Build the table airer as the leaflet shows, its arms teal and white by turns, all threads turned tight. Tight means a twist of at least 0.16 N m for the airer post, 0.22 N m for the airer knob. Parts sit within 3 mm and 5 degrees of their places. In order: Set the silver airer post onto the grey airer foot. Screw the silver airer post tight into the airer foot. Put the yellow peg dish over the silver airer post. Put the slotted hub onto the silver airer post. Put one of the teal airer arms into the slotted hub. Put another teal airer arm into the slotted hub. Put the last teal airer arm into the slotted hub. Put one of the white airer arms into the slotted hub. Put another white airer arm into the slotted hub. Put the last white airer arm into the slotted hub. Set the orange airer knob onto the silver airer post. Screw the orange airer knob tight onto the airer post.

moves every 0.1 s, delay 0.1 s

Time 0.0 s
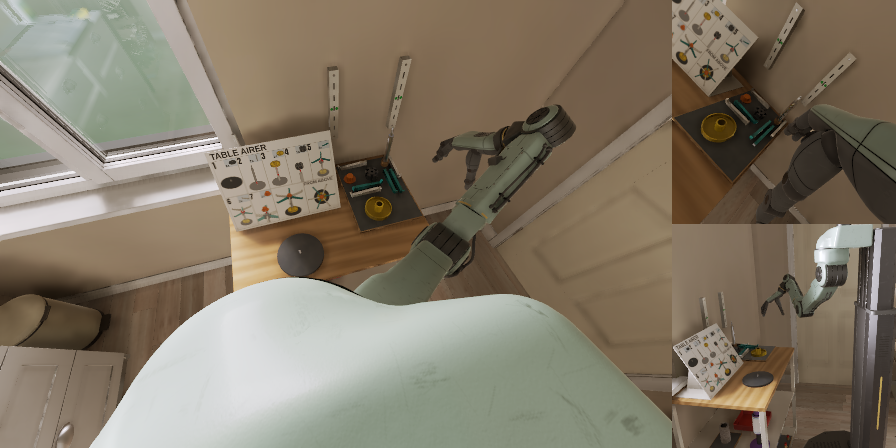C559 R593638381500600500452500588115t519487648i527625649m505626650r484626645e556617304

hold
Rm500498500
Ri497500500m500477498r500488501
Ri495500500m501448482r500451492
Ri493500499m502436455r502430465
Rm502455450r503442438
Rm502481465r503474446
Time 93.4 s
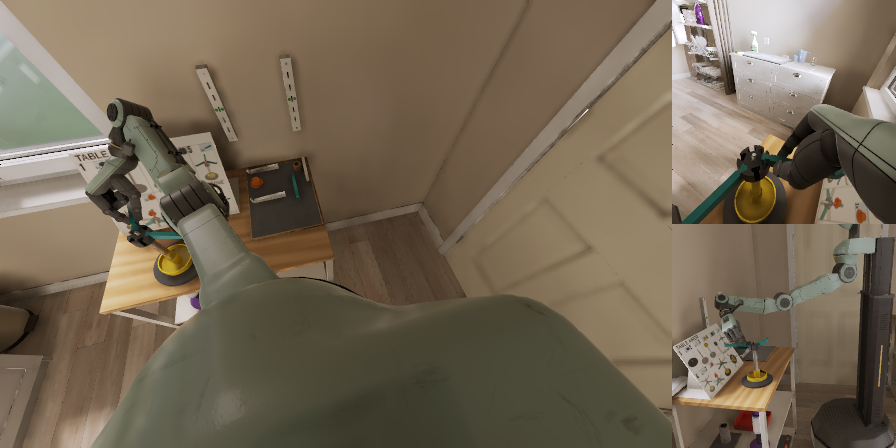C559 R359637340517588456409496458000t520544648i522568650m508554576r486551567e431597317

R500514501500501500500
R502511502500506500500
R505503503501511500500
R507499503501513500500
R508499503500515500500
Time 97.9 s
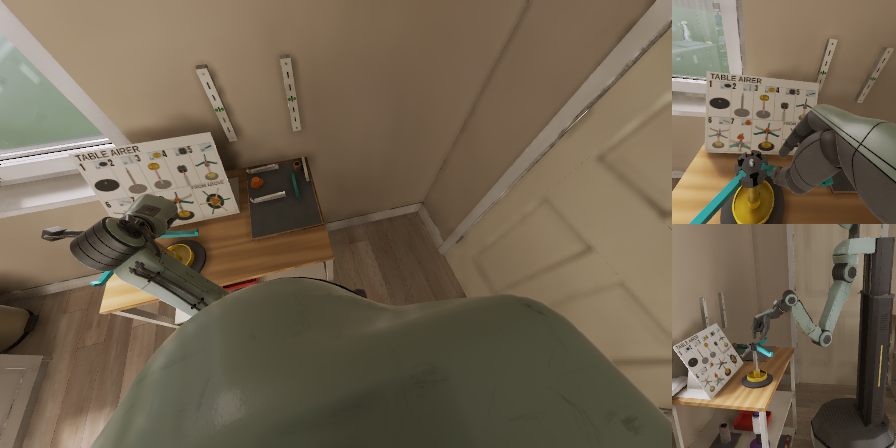C559 R380633331454588508511496599009t519536648i521576650m508552587r486549579e453653269

R524509526500508500500
R533517534500513501500m500501502
R538520539499517501500m500501501
R539520542499519501500
R539521542500521501500
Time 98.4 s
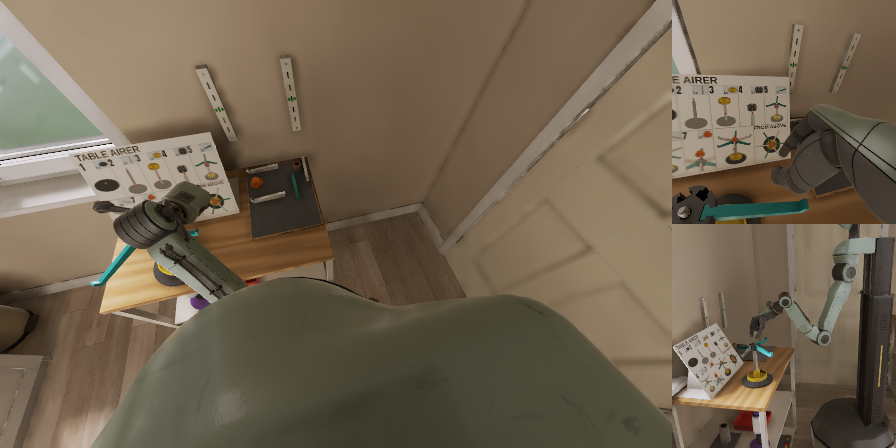C559 R398641350456588518536498593009t519536648i521576650m508552590r486549579e461656272

R539520541500523500500
R539520541500524500500
R538520542500525501500
R538521542500525501500
R538521541500525501500
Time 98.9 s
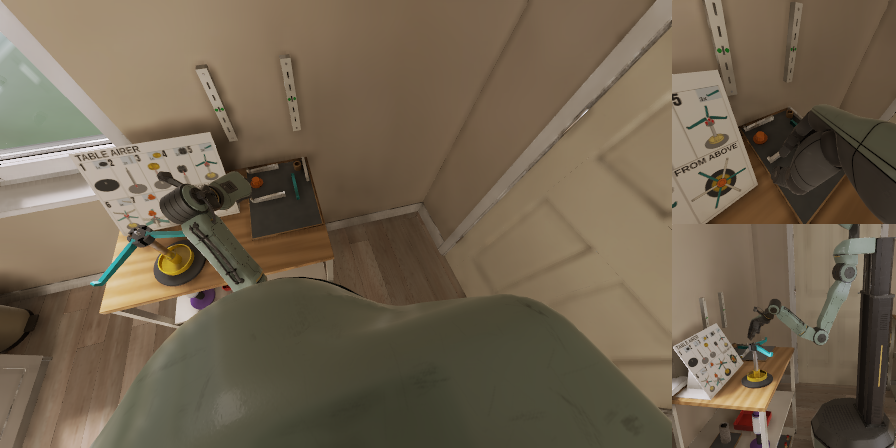C559 R420653374467587535573501568009t519536648i521576650m508552590r486549579e465655277

R538520541500525501500
R538519542500524501500
R538520542501523501500
R538520543501521501500
R537519542501519500500
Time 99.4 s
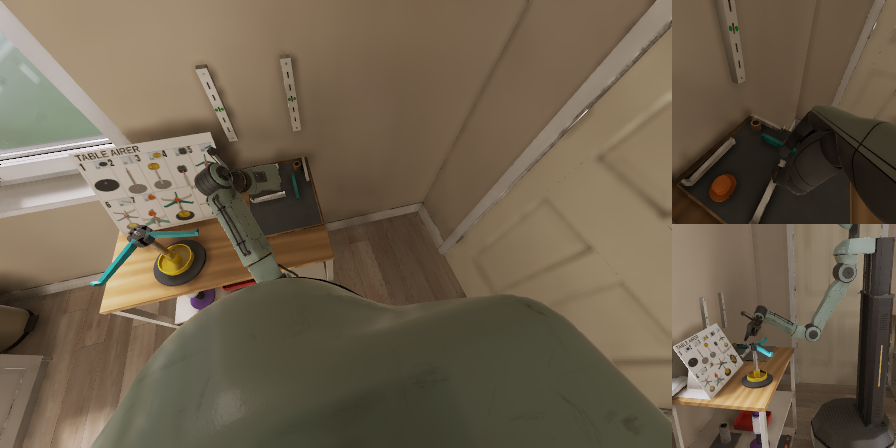C559 R443664398482587546595503531009t519536648i521576650m508552590r486549579e466650290

R536519540501517500500
R533519537500513500500
R522518527500508500500
R510517515501504500500
R502510505501502500500
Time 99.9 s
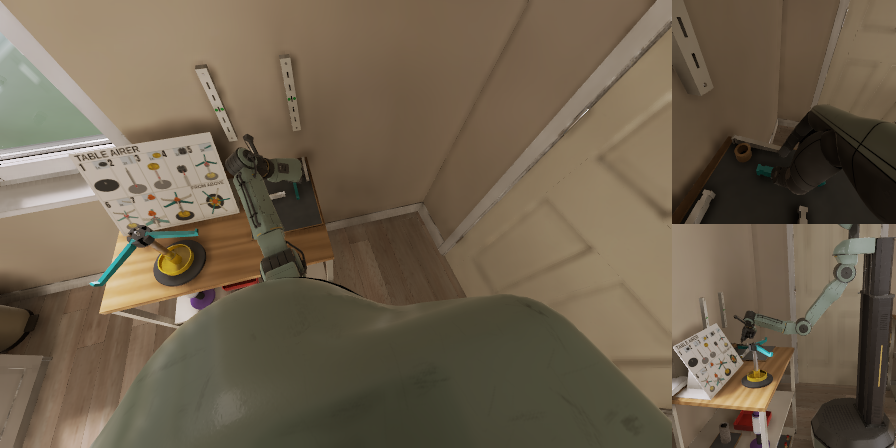C559 R457675414492587549599504510009t519536648i521576650m508552590r486549579e467643302

hold
R499499500
hold
R500502501
R499510502
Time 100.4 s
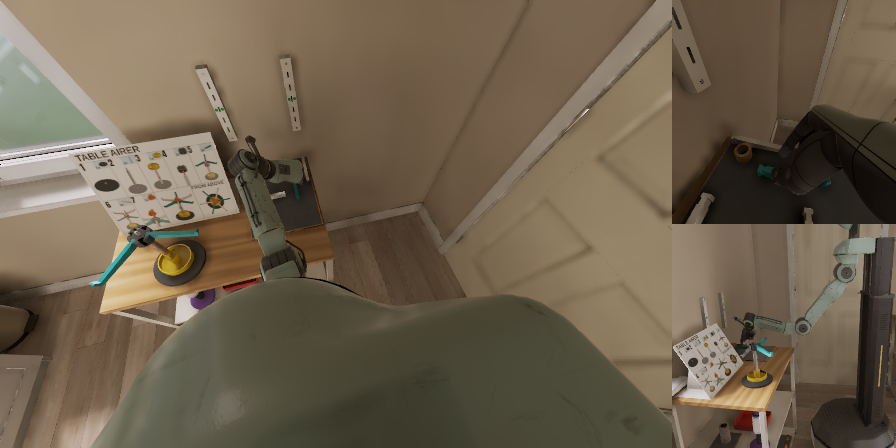C559 R457676415492587549599503510009t519536648i521576650m508552590r486549579e467642303

R498519504
R498523505
R499521504
R500512502
R500503500
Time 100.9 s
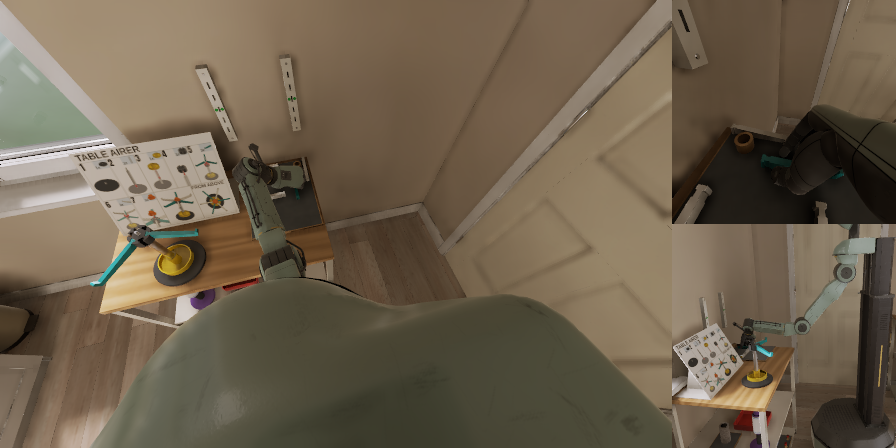C559 R457686417492587549599503510009t519536648i521576650m508552590r486549579e467642303

hold
hold
Rt500501500i500498500
Rt500504500i501494500
hold
Rt500504500i501494500
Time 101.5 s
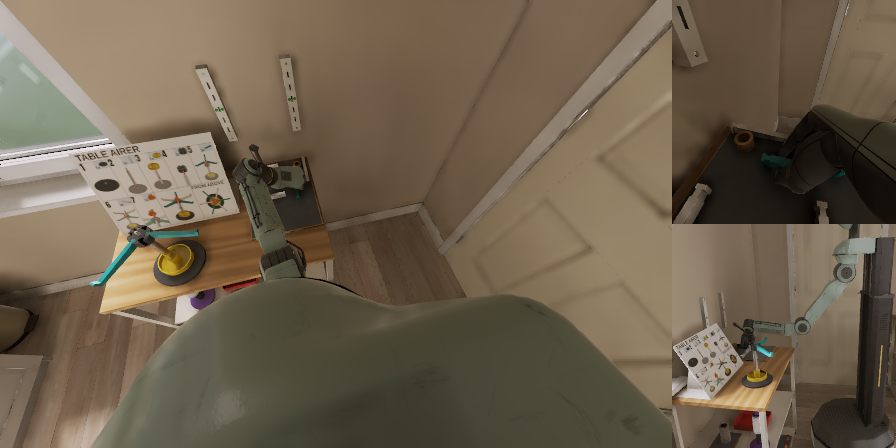C559 R457686417492587549599503510003t520539648i521571650m508552590r486549579e467642303

Rt500504500i501494500
Ri501494500
Rt501507498i501492497m500500499
Rt502522492i503478490m500500496r500500497
Rt505536483i507466481
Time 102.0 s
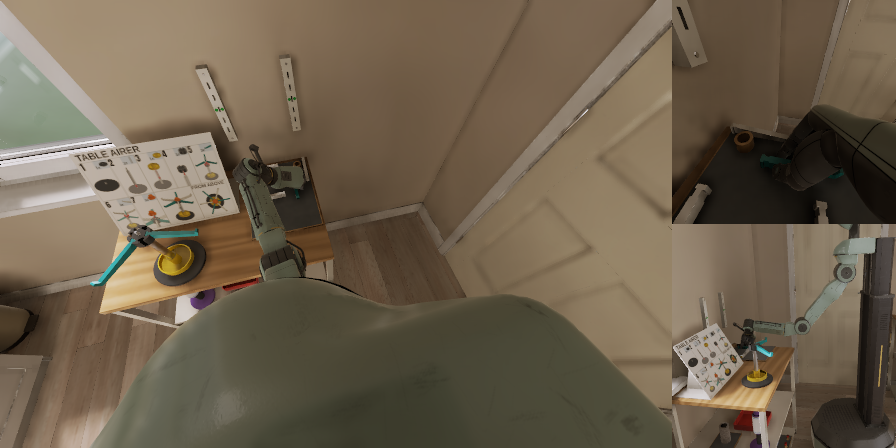C559 R457686417492587549599503510000t520542648i522567650m508553588r486549579e467642303

Rt505538481i508463479m500500496r500500496
R500498500t505538481i508462479m500500496r500500497
R500489500t505538482m500500496r500500497
R499480499500499500500m500500496r500500497
R494476496500496500500m500500496r500501497
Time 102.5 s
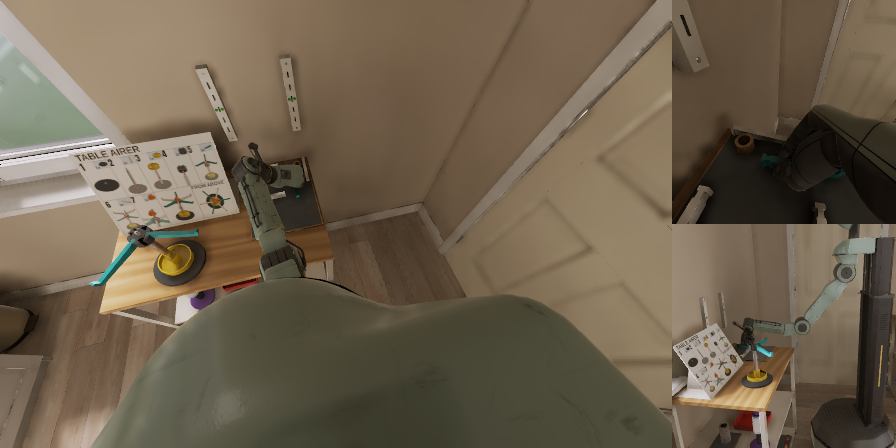C559 R457681416492586550599504510000t519543648i522567650m508553582r487549573e467642303

R488477490500491500500
R478479482500484500500m500500497r500501497
R471482475499477500500m500501497r500501497
R468483473499472500500
R467483474500469500500m500501498r500501498
